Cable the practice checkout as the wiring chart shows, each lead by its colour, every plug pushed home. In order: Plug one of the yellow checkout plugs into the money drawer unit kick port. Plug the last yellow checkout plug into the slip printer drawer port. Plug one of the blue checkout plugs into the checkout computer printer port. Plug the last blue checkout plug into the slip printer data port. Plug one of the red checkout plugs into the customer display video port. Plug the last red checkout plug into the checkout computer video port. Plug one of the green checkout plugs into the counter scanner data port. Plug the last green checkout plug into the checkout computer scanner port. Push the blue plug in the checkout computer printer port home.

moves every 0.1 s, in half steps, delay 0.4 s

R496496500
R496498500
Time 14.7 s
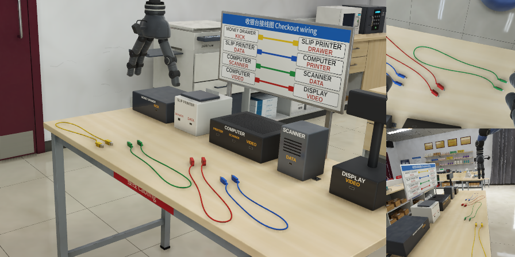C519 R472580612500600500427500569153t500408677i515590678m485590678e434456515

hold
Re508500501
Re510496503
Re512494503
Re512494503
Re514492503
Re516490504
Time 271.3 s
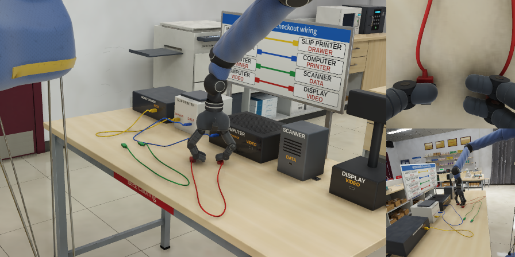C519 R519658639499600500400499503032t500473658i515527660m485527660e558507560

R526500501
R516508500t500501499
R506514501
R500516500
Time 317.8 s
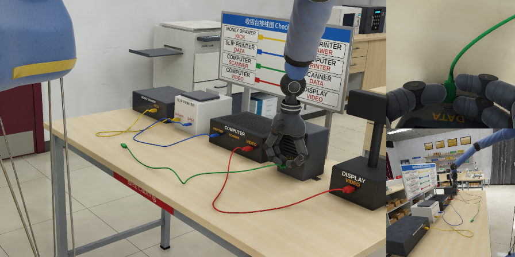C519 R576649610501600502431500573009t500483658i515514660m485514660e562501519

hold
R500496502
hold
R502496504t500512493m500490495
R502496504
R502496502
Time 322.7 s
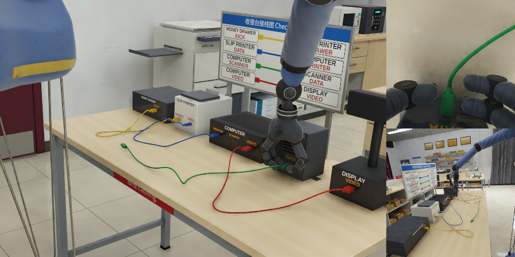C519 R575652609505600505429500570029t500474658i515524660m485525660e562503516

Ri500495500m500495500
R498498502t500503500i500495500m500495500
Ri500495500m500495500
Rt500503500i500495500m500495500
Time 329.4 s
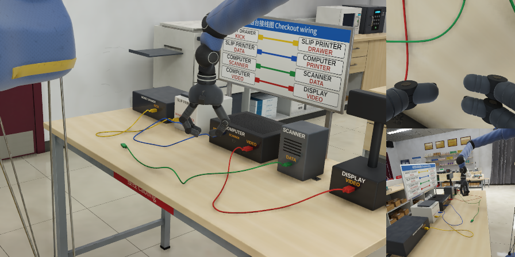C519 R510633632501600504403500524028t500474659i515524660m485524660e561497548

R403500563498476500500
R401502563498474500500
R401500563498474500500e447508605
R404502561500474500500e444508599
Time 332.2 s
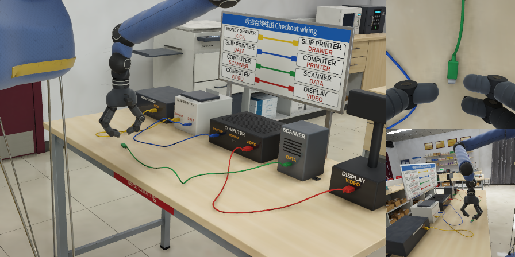C519 R440651674505600502409506458028t500474659i515524660m485524660e520515627

R498510500
hold
hold
R498504500t500506500i500497501m500497501
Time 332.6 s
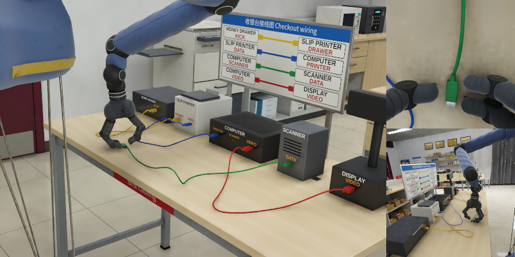C519 R442659670512599506410514459028t500474659i515524660m485524660e517520628

Ri500496501m500496501
Rt500506500
R500504500t500504500i500496501m500496501
Ri500496501m500496501
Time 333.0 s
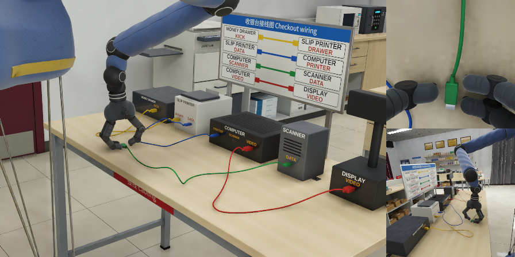C519 R441660670512599506410513459027t500474659i515523659m485523659e517521627

Rt500503500i500496501m500496501
Rt500503500i500496501m500496501
Rt500499500i500496501m500500501
Rt500501498i500499500m500499500
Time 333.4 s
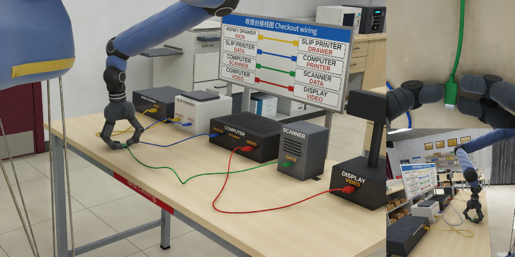C519 R441660670512599506410513459015t500481659i515518659m485519659e517521627

Rt500506495i500496498m500496498
Rt500511493i500494496m500493496
hold
Rt500508497i500493497m500493497
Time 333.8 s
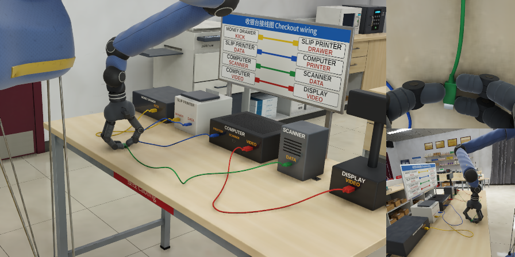C519 R441660670512599506410513459012t500481659i515515660m485516660e517521627

hold
Rt500509496
Ri500492497m500492497
hold
R498504498500500502500t500510495i500491496m500491496
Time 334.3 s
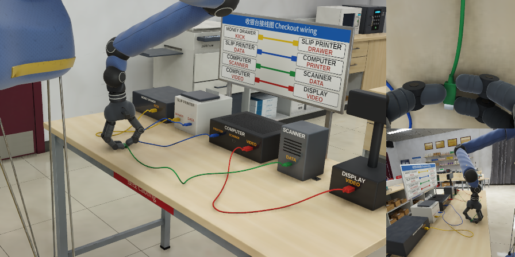C519 R442660671512599506410514459010t500483657i515515659m485515659e517521628

R500504500495500514500e524500476
R502504500488500523500
R502506500490500519500
R500508500
hold
Rt500509497i500490495
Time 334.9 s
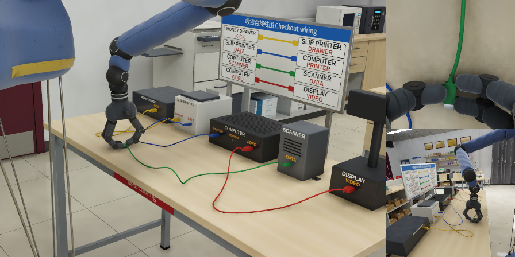C519 R442660671507600503409507459010t500483657i515515659m485515659e519521626

hold
hold
R498490498
R498470498
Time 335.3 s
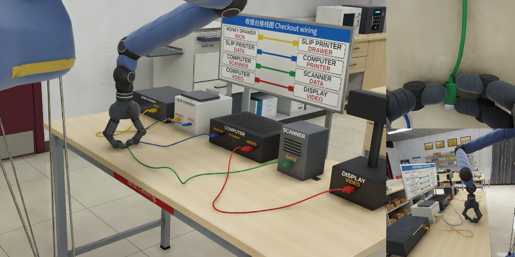C519 R442660671501600500409501458010t500484657i515516660m485516659e522521622

R498450500t500510495i500489494m500490494
R498442500
R496460500
hold
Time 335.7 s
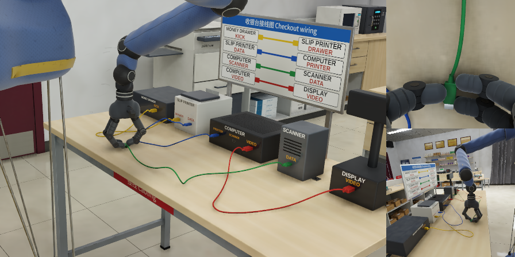C519 R442659670501600500409501459009t500483658i515515660m485515659e522521622

R496496500t500512493i500491496m500492497
hold
R498498500
hold
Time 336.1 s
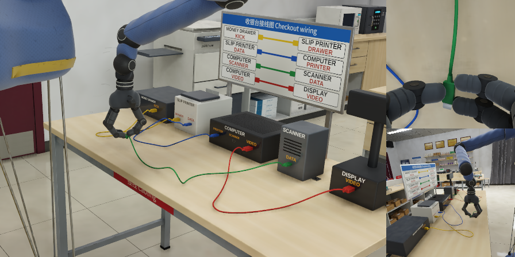C519 R442650670500600500409501459009t500482660i515513659m485513658e524515622

R502490502
R515472510
R533454513500506498500t500513491i500492496m500493497e521464486
R549446513502520496500e528456479
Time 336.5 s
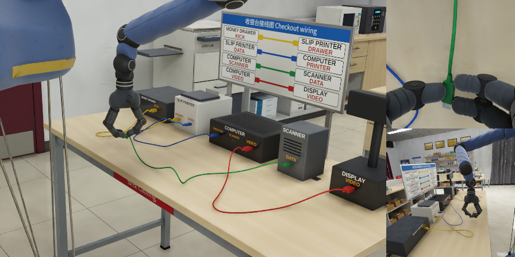C519 R442650670500600500409500459008t500482660i515513659m485513658e524515622

R560446508503532494500
R568452503503536494500
R573464497501536492500
R579472494501536492500
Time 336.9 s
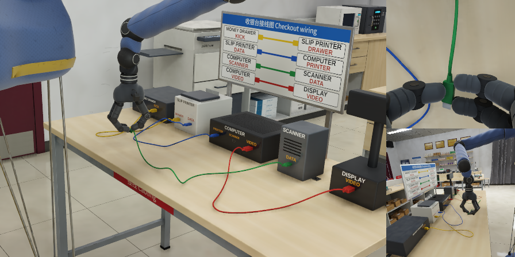C519 R447644672501600501408501462008t500482660i515513659m485513658e527510621

R579478490501536492500
R580480486501538490500e530482461
R580484484501536490500e526482464
R580490482499536492500e523482466
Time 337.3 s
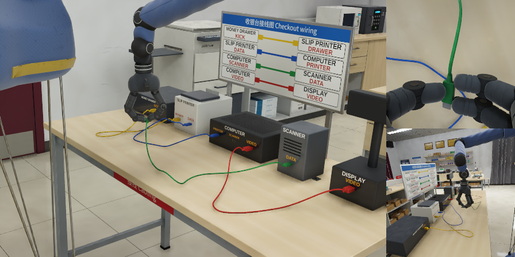C519 R462635673506600502401506487008t500482660i515513659m485513658e534503614

R579498478499536492500e518466476
R579502474499536492500t500514491m500494498e516462477
R575506471497536492500e514482477
R574512467497536492500e517504470
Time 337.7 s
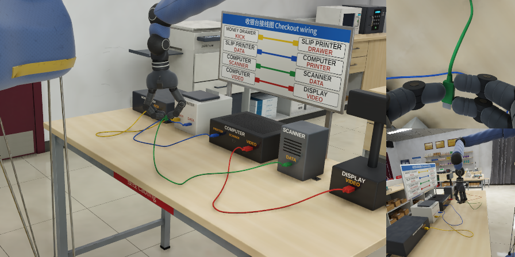C519 R480631670512599500402512514008t500482660i515513659m485513658e540499605

R574518465497536492500e520514464
R574520465497536492500e515516469
R572524467497536492500e513518473
R569528471497536492500
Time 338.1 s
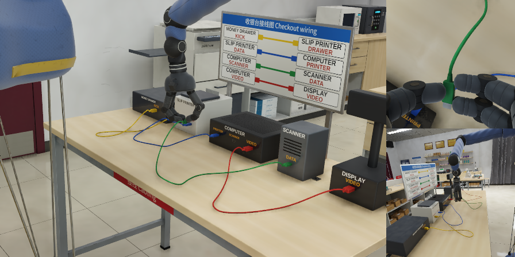C519 R497633664516598495410517540008t500483660i515513659m485513659e544493600

R568532481497530494500
R567540494496520496500
R560542508
R543538516500502498500
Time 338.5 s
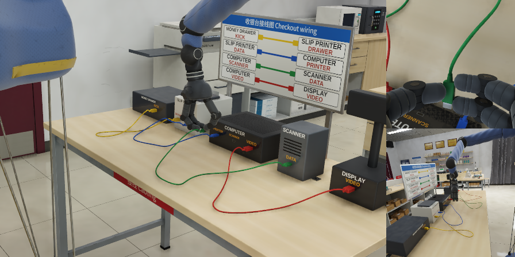C519 R514638656519597488425523562008t500483660i515513659m485513659e548495593

R524524518
R509510511
hold
hold
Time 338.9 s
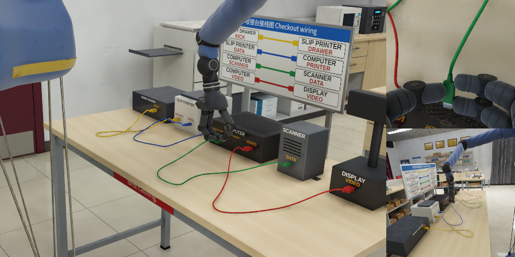C519 R528647655519597483433526570008t500483660i515513659m485513659e548501590

hold
hold
R505498507
R515498514e495498512
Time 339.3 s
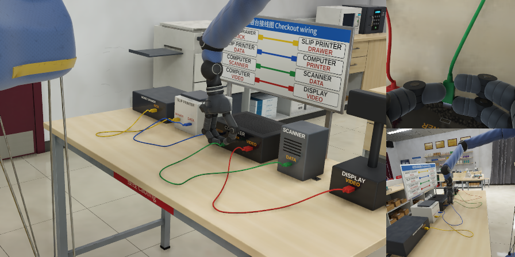C519 R530649657520597483434526570008t500483660i515513659m485513659e548503591

R517496516
R513496513
hold
R500496502
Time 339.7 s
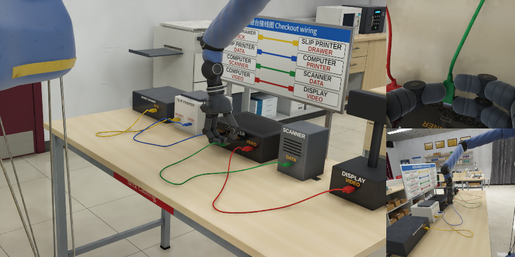C519 R531650658520597484433526570008t500483660i515513659m485513659e548504591

hold
hold
R500498502502502500500
R502498502504504502500t500514489m500494498
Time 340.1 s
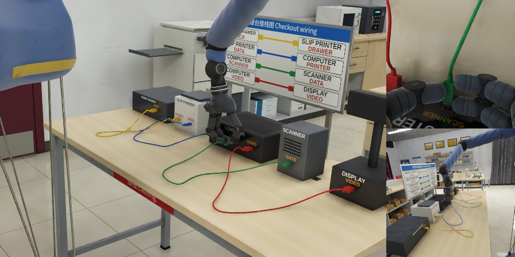C519 R534649660520597483433526570008t500483660i515513659m485513659e547503592

R502498502
R502496502
R502496504
R503498506
R503498506
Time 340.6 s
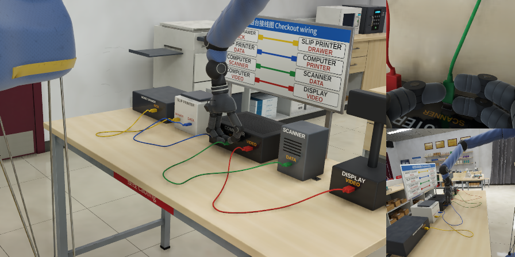C519 R534650661519597485434524571008t500483660i515513659m485513659e548503591

R505496507
R505496507
hold
Rt500513491i500490494
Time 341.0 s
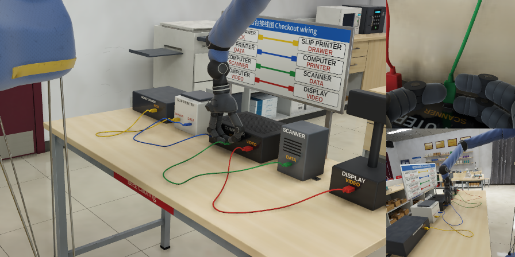C519 R535650661519597485434524572009t500483659i515514660m485514660e548503591

hold
R502496504502500502500
R500494504501502512500
R500492502500502522500
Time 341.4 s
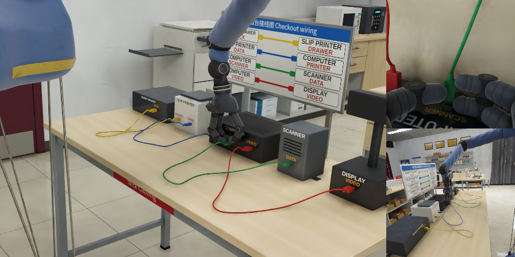C519 R536650662518597485434524572009t500483659i515514660m485514660e548503591

R500492502500502518500
hold
R499494506
R501496506
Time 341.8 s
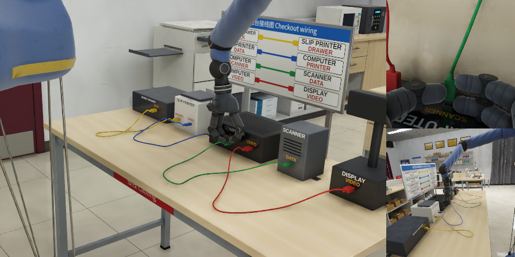C519 R536649662515598485434521572009t500484659i515514660m485514660e548503589

R503496508
R505496509
hold
R505496509
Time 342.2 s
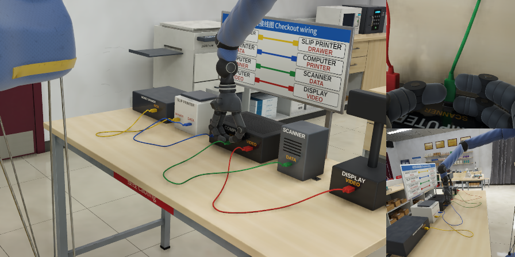C519 R535649661508599485432516572009t500483659i515514660m485514660e549503587

hold
hold
R502496502505492494500
R498498498509484489500t500512492m500492496
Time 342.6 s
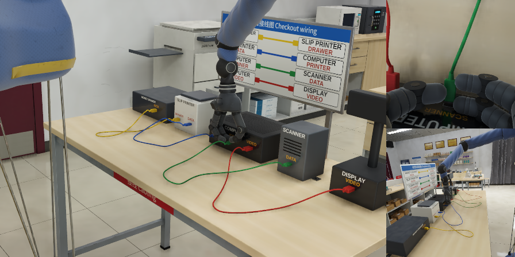C519 R535649661508599485432516572009t500483659i515514660m485514660e549504587

R496496498507488493500
hold
R500496504
hold
R501496506
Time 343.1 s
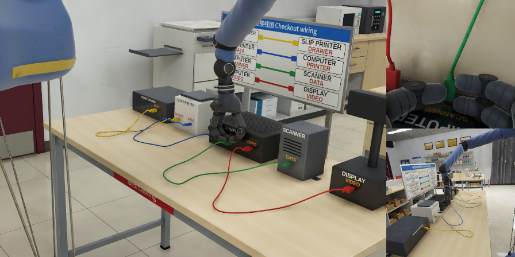C519 R536649661513599489428517568009t500484659i515514660m485514660e550503585

R503496506
R505496509
R505496509
hold
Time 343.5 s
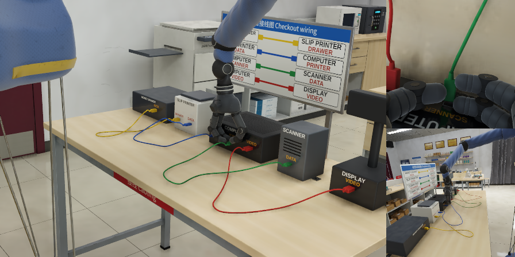C519 R536649661514599490427517566009t500483659i515514660m485514660e551503585

hold
hold
hold
R500496504
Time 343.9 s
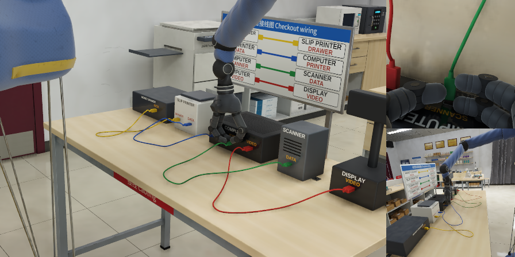C519 R536649662514599490427517566009t500483659i515514660m485514660e550503585

R498496502
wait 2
Rt500509494i500493496m500494497
R498496502t500507495i500494496m500496498
R496496500t500506496i500495497m500497499
R494496497t500505497i500496498m500498499
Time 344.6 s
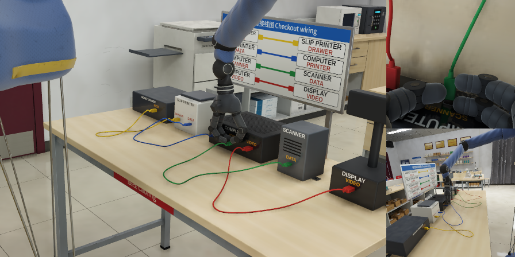C519 R536649662514599490427517566009t500483659i515514660m485514660e551503585

R494496495t500504497i500497498m500499499
R494496495m500499500
Rt500503498i500498499
Rm500499500
hold
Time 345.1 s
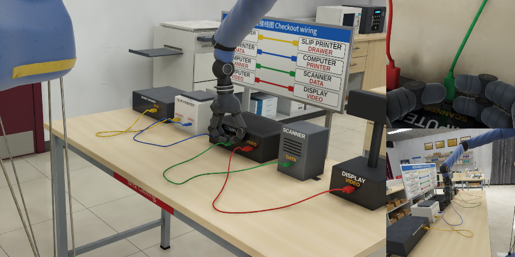C519 R536649661514599490427517566009t500483659i515514659m485514660e551503585

hold
Rt500502499i500498499
R496498498t500503498
R487500491i500497499m500498499e500502498
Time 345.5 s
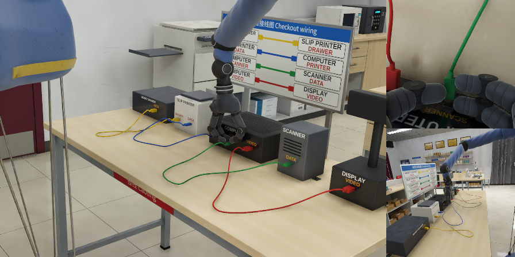C519 R536649661514599490427517567009t500483659i515514659m485515660e551503584

R477506484502502502500t500504498e503502492
R474512481505504507500m500497499e509516475
R474520481507506511500i500496498e511524465
R475526486507508511500
R481528492507508511500
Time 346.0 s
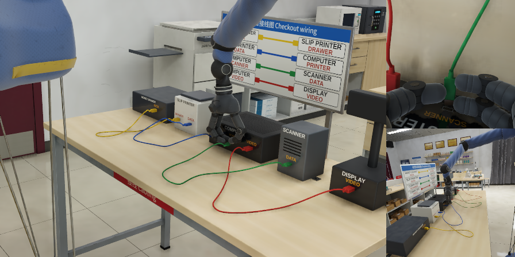C519 R534650660514599490427517567009t500483659i515514659m485515660e551503584

R486528495
R492524497504502504500
R494514499
R498506498
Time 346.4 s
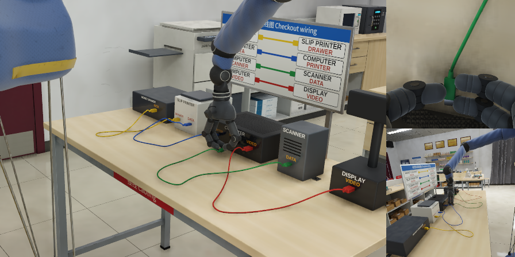C519 R529655657507600494430509571009t500483659i515514659m485514660e553506579

R498508498
R498510498
R498510498
hold
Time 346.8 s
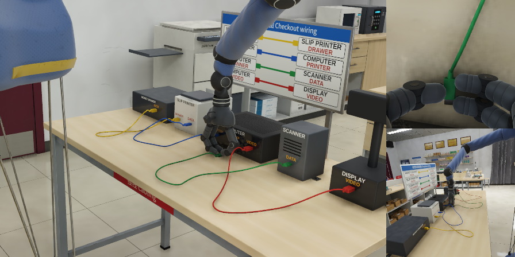C519 R528659656504600496431505572009t500483659i515514659m485514660e553510576

hold
R496506498t500502500i500498500m500499500
R496504498t500500501i500499500m500499500
Rt500498500i500502500m500502500
R498502498t500497500i500503500m500503500
Rt500495500i500505500m500505500
hold
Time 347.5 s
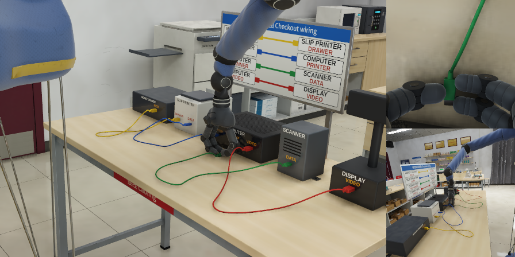C519 R528659656504600496431505572009t500483658i515514659m485514660e553510576

Rt500498500
Ri500502500m500502500
hold
Ri500501501m500502501
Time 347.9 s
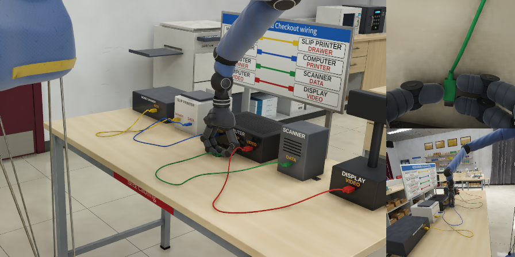C519 R528660656504600496431505572015t500480658i515517659m485517659e553511576

hold
R496498498
R494498495
R494498495
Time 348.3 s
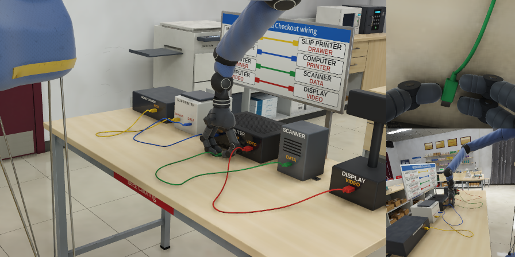C519 R528660656504600496431505572020t500478658i515520659m485519659e553511576

R494498495
R494500495
R496504498i500501500
hold
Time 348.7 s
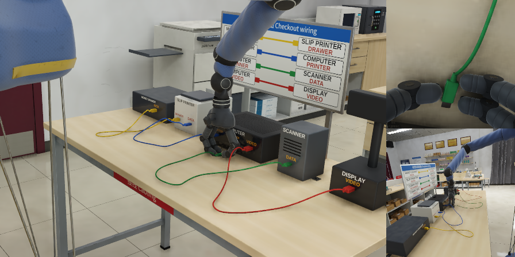C519 R528660656504600496431505572020t500478658i515520660m485520660e553511575

Rm500502501
hold
hold
R498500500491506491500i500502501m500502502
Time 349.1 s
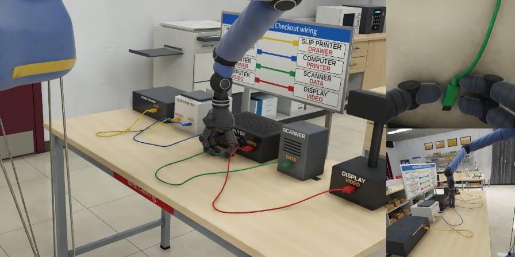C519 R527660655504600496431505572020t500478658i515520660m485520660e553511575

R498496502481512484500i500502502
R495496506476514480500
R497496506478514480500e457504592
R498500502485508486500
Rm500502502
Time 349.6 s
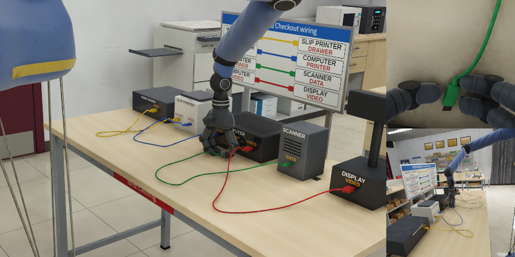C519 R527660655505600495432508573021t500478658i515520659m485521659e553511577

R502504500
hold
Ri500502502m500503502
hold
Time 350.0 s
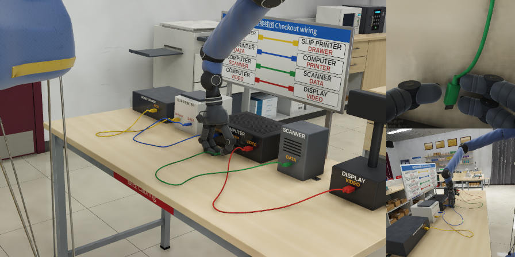C519 R527659655516597482440524576020t500478658i515520660m485520660e546510591

hold
R502502498
R504500496i500503502m500504502
R505500494
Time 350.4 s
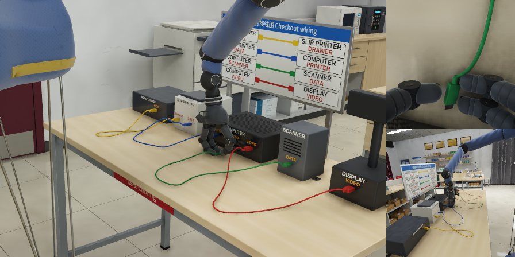C519 R527659655516597481439524576020t500478658i515520660m485520660e546511591

R505500492
hold
Rm500502501
hold
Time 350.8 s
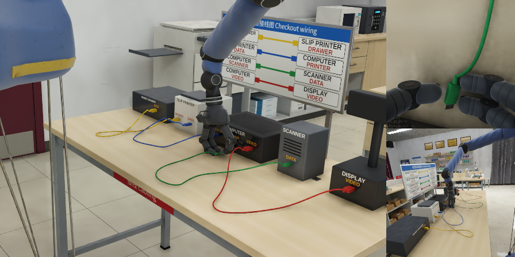C519 R528659655516597481440525576021t500478658i515521660m485521660e546510591

Rm500501501
R498502498496502498500i500500501
R498500500491500493500
R496498504485500488500m500500501
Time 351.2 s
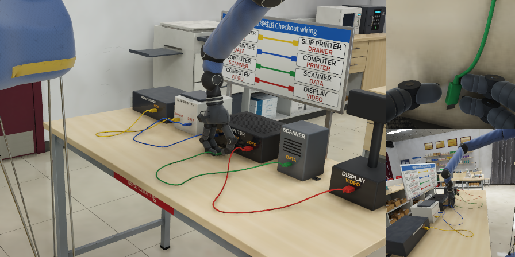C519 R528659655516597481440525576022t500478658i515522661m485522661e547510591

R496498504487500491500
Ri500501500m500499500
Ri500501500
hold
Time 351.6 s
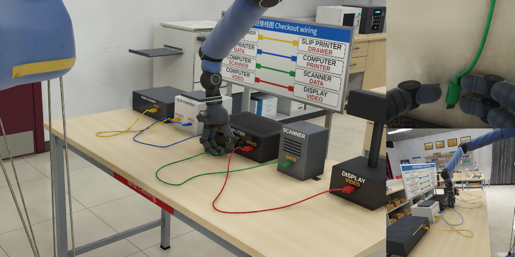C519 R528658655518596477441529575022t500478658i515521661m485522661e545510593

Ri500501500
Rt500505500i500495500m500495500
hold
Ri500495500m500495500
